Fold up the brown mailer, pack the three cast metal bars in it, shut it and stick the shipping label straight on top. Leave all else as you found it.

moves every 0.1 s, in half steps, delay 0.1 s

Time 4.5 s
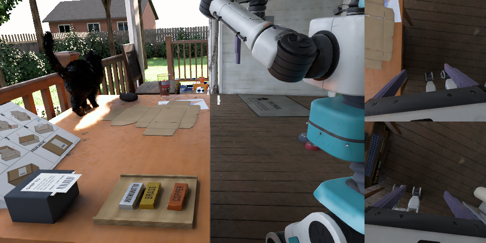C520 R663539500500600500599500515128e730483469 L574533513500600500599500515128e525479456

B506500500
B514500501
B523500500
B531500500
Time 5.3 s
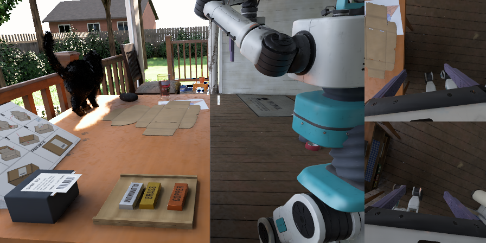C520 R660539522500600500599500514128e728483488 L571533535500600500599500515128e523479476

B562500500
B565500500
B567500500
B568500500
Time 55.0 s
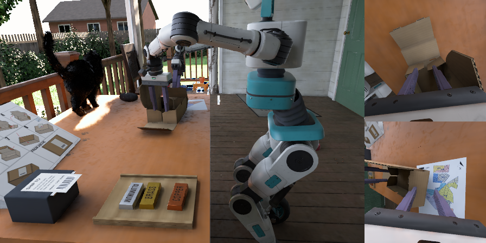C520 R487581594487580441517560578058e568515646 L472584524505599514408499539049e502497450

R494506472e494504496
Re499506498
hold
hold
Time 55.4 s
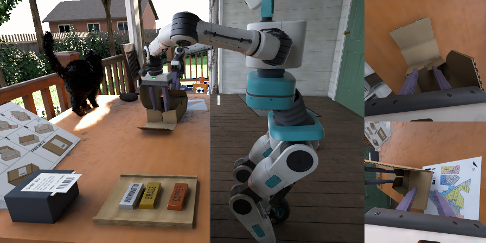C520 R485582588486577437516564575058e567517646 L472584524505599514408499540049e502498450

R495506481 L501514497
R489510461 L501510497
R488514457506500498500 L501506497
R490516463514500497496 L501502497
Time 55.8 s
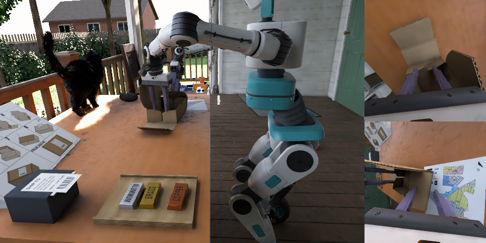C520 R484583583486577437516564575058e565517645 L472584524505599514408499539049e502497450

R490514463521500494500e464470473
R491512465528500494492e454462464
R494512479532500494500e458460463
R498512494535500491487e463458461
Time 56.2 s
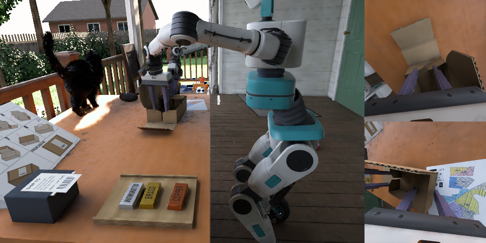C520 R483585575489585449518552584058e557512639 L472584524505599513408500539050e502497450

R501510502535500491500e462462457
R501512504535498491496e459464449
R501514504535500491500e460470447
R500514504536500495497e464472445
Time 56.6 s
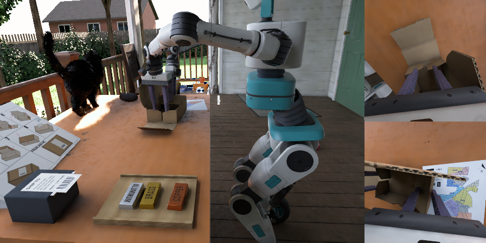C520 R483587575495596474520527594041e549503629 L472584524505599513408500539050e502497450

R496520506535500508500
R492528507535502523497
R494530507528502539500
R498528505517502549500e514476509
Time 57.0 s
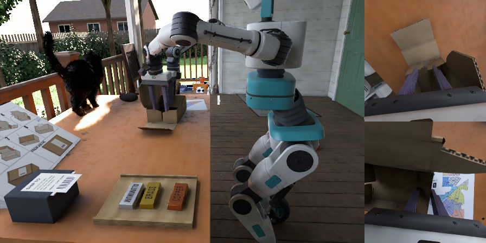C520 R482592576488599501521502598036e544497620 L472584524505599513408500539050e502497450

R501524504511500551500e512492515
R503522503510500548471e503508507 L500506500
R502512506509500539500e501528515
R498502507507500534500e502546523
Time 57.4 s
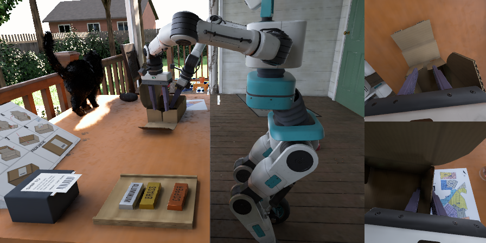C520 R482597577452587511521500598025e546494621 L472584524505599513408499539050e502497450

R497496508508500531500
R498494511507502529500
R497494510505502519500
R498496505503500507497
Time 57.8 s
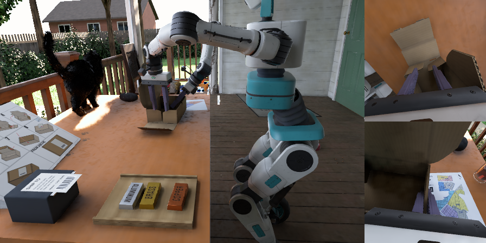C520 R482596578433573514521500598009e546502625 L472584524506599513408500539049e502497450

hold
hold
hold
hold
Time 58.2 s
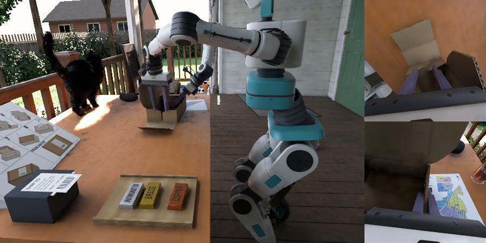C520 R482596579431571515521499598009e546502625 L472584524505599513408500539050e502497450

hold
L502482516
L504464537498504501500
L505466558498524507500
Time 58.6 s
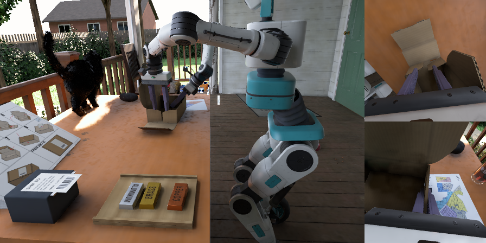C520 R482596579431571516521499598009e546502625 L472582525506599513408500539050e502497452

R500500500498500501500 L508482570497548510460
L506492577498558511460
R500500500 L507494579497558514460
L507492579497558514500
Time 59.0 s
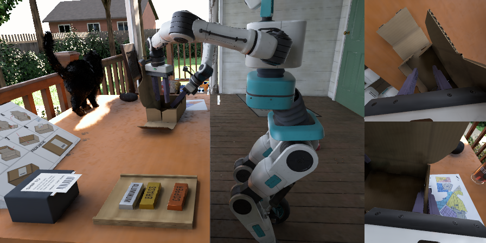C520 R482596579431571515521500598009e546502626 L473577540503599510424496565050e501496465

L506492577499558513460
L506494577499558513475
L508498576498560516500
L510504577499560515500
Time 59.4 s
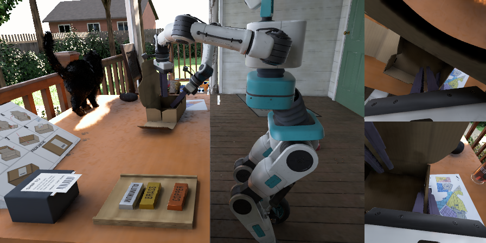C520 R482596579431571515521500598009e546502626 L474576557497600508461492592002e503498482

L512508575499558513500
L515514573499558513500
L516520569499554513500
L508526542499534509500
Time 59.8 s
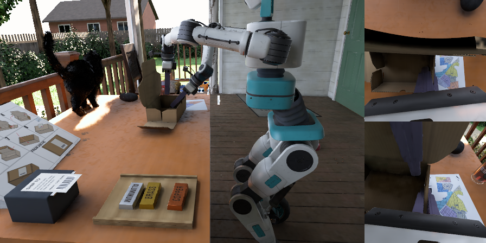C520 R482596579431571515521500598009e546502626 L477577574491599509507492599000e508502497

R500502500 L502532512
R499506498 L497532499
R499506498 L498534494
R499514498 L498544494
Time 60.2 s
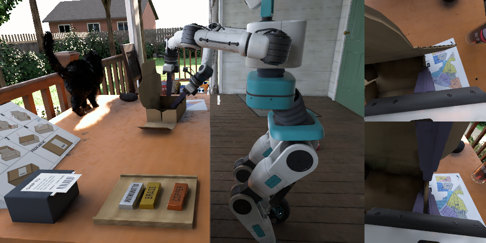C520 R482597579431571515521500598009e546503626 L478581579488599510522493597000e510505502

R500520500 L498550494e499518503
L499550496e501514504
hold
L499550496
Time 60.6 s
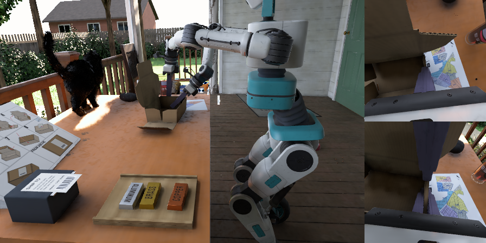C520 R482597579431570515521500598009e546504626 L478582579488599511522492597000e509505502

hold
hold
hold
hold
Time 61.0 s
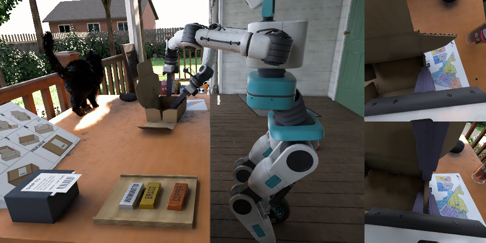C520 R482597579431570515521500598009e546504626 L478582579488599511522492597000e510505502

R502504499
R502490499 L499550496
R502474499
R501462497 L498552494
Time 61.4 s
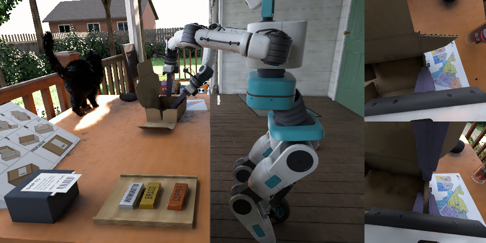C520 R482597579431571515521500598009e546504626 L478582579488599511522491597000e510505502

R499464498
R497472497501500502504
R497490497499500503500
R497504497
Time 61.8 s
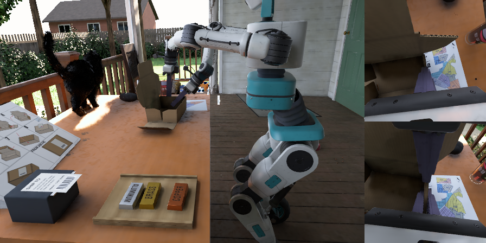C520 R482595580431571515521499598010e547502627 L478582580489599512522491597000e509505501

R497516497
R497528497
R497530497
hold
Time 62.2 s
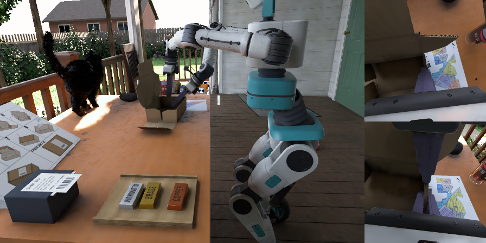C520 R482595579430570516521500598010e547503627 L478582579488599512522491597000e509505502

hold
hold
hold
hold
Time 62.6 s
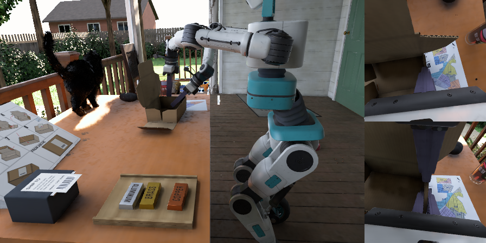C520 R482595579430570516522500598010e547503626 L478582579488599512522491597000e509505502

hold
hold
hold
hold
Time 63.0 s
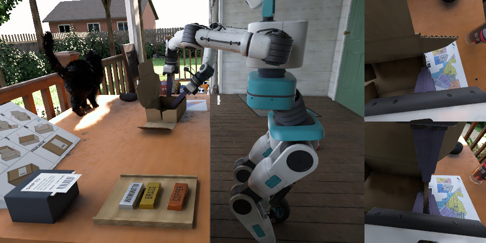C520 R482595579430570516522500598009e547503626 L478582579488599512522491597000e509505501

hold
L494508483494500500500
L489474466492500501500
L483464438495498504500
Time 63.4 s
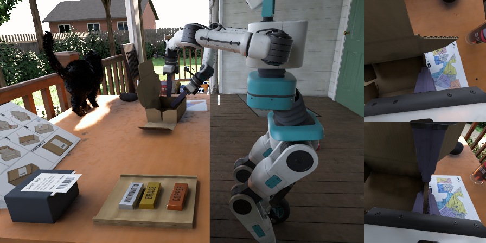C520 R482596579430570515521500598009e547504626 L478582578488599510523492597000e509504501

L480470415497498503500
L475492402496498501500
L473504401496498501500
L476516404496500501500
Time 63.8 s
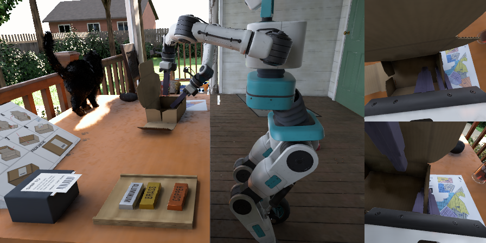C520 R482597579430570515521500598009e546504626 L474576561485599507522496598000e504497485

L477530408496500501500
L478548414496500501500
L481556424496500501500e493510449
L485538439e498504460
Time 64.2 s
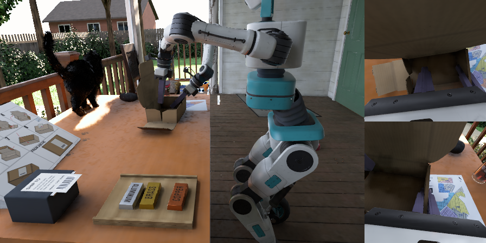C520 R482597579430570515521500598009e546504626 L469582541483598505522498598000e501497467

L490512457
L492502462
L492502467
L494502479
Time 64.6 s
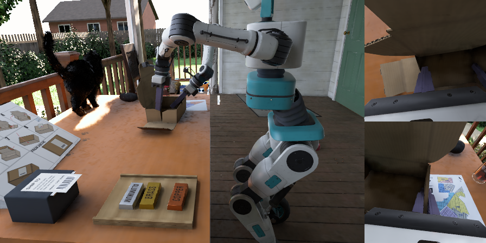C520 R482597579430570515521500598009e546504626 L467587529483598504522499598000e501498459

L498496494
L500464504
L500436506
L501454504
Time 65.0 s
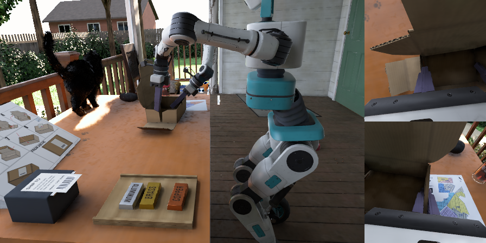C520 R482597579430570515521500598009e546504626 L466584527483598504522500598000e501496456

L501486502
hold
hold
hold
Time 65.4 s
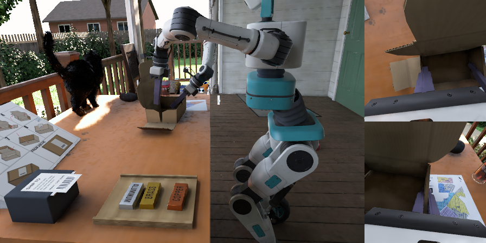C520 R482597579430570515521500598009e546504626 L467577528483598504522500598000e502494456

hold
L498504501
hold
L498502501
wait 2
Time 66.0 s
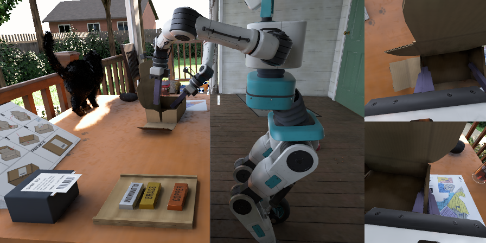C520 R482597579430570515521500598009e546504626 L466578528483598504522500598000e502494456

L499494460499500496500
L498488417497500493500
L494496400499500492500
L494510400498500490500e518504424
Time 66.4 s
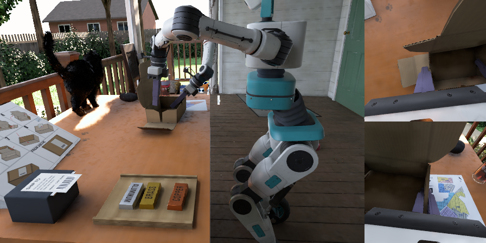C520 R482597579430570515521500598009e546504626 L466576516486599503522500598000e503493448

L490522401496500491500
L485532405496500491500
L483540406496500491500
L483546412496498491500
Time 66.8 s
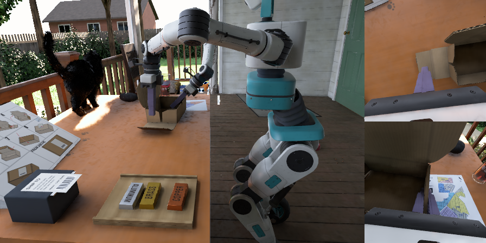C520 R482597579430570515521500598009e546504626 L464581494493600502522499598000e508497432

L488564436496498491500
L493578464497500493500
L497554486498500494500
L499518496
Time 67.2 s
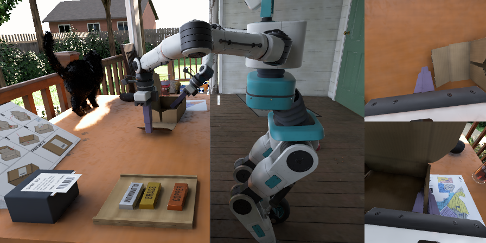C520 R482597579430570515521500598009e546504626 L462596482500600500521500598000e509504427

hold
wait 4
L498498501
hold
L501500502
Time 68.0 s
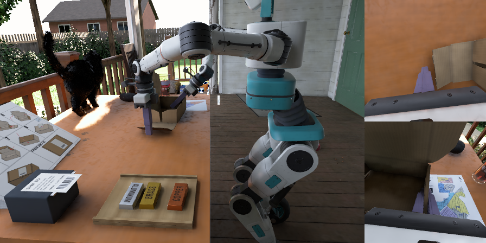C520 R482597579430570515521500598009e546504626 L462596482500600500521500598000e508505427

Le501492502
hold
L499502509
L505508524500498500500
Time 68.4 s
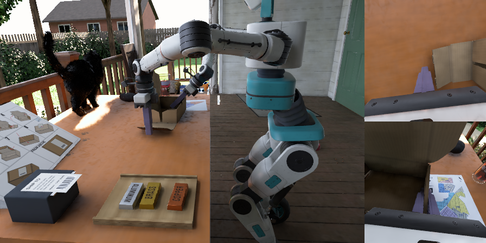C520 R482597579430570515521500598009e546505626 L462596482500600500521500598000e508504428

L505508530
L504504526502498499500
L504490522510500498510
L506474526520500497509
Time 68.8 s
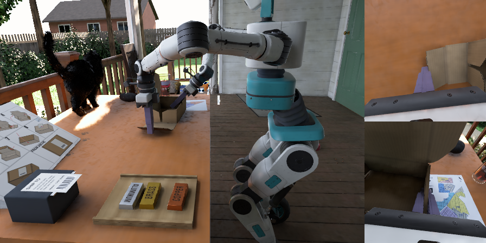C520 R482597579430570515521500598009e546504626 L463597487500600500520500598000e506505431

L508464531528500494524
L507456536533500492500
L509458539536500493530
L508460542538500492500
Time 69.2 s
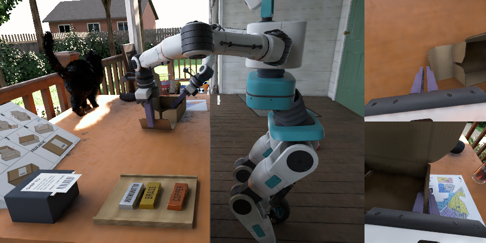C520 R482597579430570515521500598009e546504626 L464589493504598520520480596008e509506425

L508470544539500491539
L508480542538500492500
L509490541533500492504
L508496544529500493500e502520495
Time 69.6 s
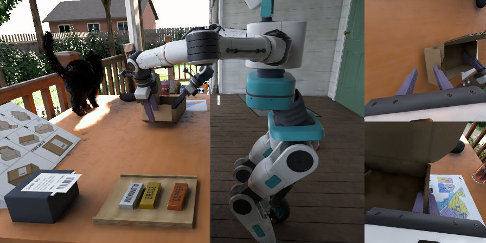C520 R482597579430570515521500598009e546504626 L466582502509588547518452586054e513510419

L509502546524500495500
L510504548516500496500
L508504538510500498500
L505504518
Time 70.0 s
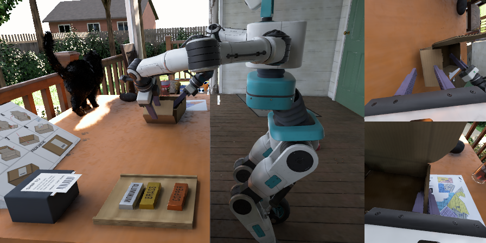C520 R482597579430570515521500598009e546504626 L468581512513578562516437576058e512515419

hold
L500504500
hold
hold
hold
